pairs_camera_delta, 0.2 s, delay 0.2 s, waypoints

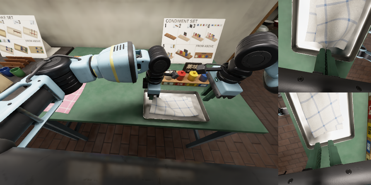R 287 16 401, 1 55 83, 6 -83 55, 17. L 60 22 470, -1 62 78, -7 78 -62, 2. Base. Head 4 52. Camera 457, 0 -61 -79

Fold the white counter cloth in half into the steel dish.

R: position x=+0 y=+0 z=+0 rotation rx=+0.2 ry=-0.2 rz=-0.4 | L: position x=+0 y=+1 z=+18 rotation rx=+0.0 ry=+0.0 rz=-0.1 grip=+1 | base forward=+0 left=+0 turn_left=+0.0 | head pan=-0.5 tilt=-0.1
